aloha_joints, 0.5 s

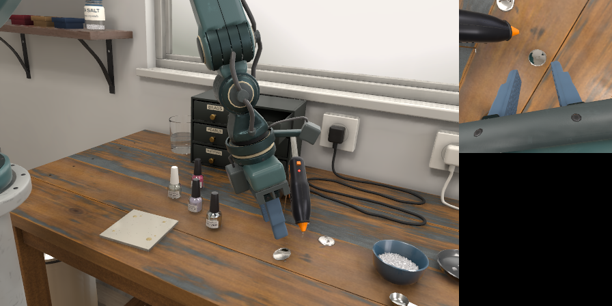R joints 49 38 127 0 -5 0, 285 -321 69, 22 -24 -94, -75 -67 0, 40. Camera -197 -491 368, 83 44 -35, 48 -88 4
[0.850, 0.666, 2.221, -0.007, -0.082, -0.006, 0.37]

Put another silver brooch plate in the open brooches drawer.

[0.853, 0.699, 2.206, -0.005, -0.101, -0.009, 0.37]
